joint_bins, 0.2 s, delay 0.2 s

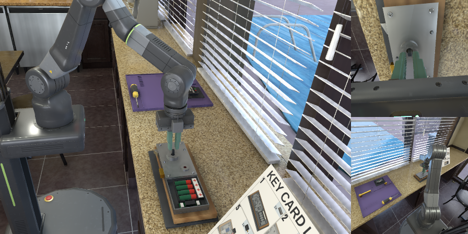R joints 36 43 75 0 62 54, 467 -381 972, 0 0 -100, 100 -1 0, 12. Torso joints 481. Base. Camera 261 -1140 1544, 23 83 -51, 97 -24 5

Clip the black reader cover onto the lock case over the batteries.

117 124 133 128 127 141 120 128 128 128 128
